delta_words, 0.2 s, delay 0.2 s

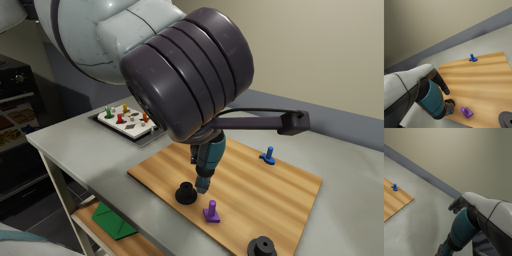R 388 131 98, 0 100 1, 60 0 80, 119, tips 21 -14 152, 30 130 154, 6 130 155. L 28 271 285, 0 100 1, -8 1 -100, 13, tips 21 -35 153, 23 -81 155, 9 -54 93. Camera 362, 1 51 86, 100 -3 0

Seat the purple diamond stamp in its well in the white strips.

R right 0 tipaway 0t500500500i500500500m500500500 L right 17 down 11 near 31 tipnear 1 cw 3 close 1t500500500i500500500m500500500
